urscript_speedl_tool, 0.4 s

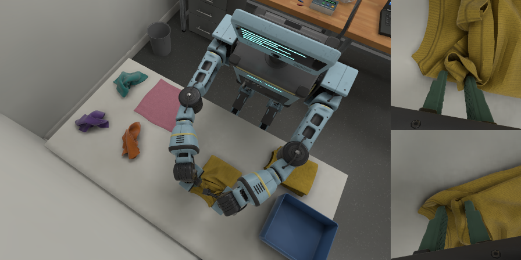R 16 1059 211, 25 97 0, 61 -16 78, 26. L 124 1061 137, -2 98 21, 62 -16 77, 25. Base. Camera 1898, 1 91 41, 100 -1 0

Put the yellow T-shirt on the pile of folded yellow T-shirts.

speedl(in_tool([-0.002, -0.019, -0.004, 0.17, -0.01, -0.03]), a=5) # right
rq_move(195) # right
speedl(in_tool([0.001, -0.019, -0.003, 0.17, 0.00, 0.01]), a=5) # left
rq_move(196) # left
set_base([0.000, 0.000, 0.000])
